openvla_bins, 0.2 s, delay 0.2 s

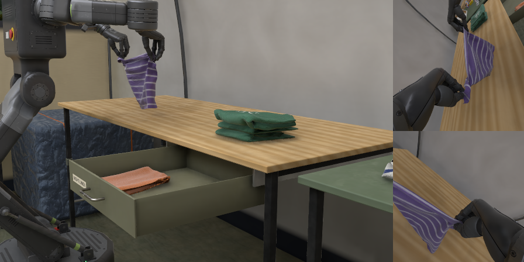R -179 -302 1833, 4 94 34, 72 -26 64, 0, tips 14 43 124, 22 52 126, 3 48 126, -13 47 122, -28 49 110. L -345 -343 2068, 24 90 36, -89 6 46, 0, tips 15 -42 124, 23 -52 126, 4 -45 125, -13 -47 122, -28 -49 109. Base. Camera 1062, 0 -98 -18

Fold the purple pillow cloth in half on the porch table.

138 135 135 125 129 129 0 128 128 128 128 128 128 128 128 128 128 128 128 128 128 128 138 135 136 129 127 128 0 128 128 128 128 128 128 128 128 128 128 128 128 128 128 128 128 128 128
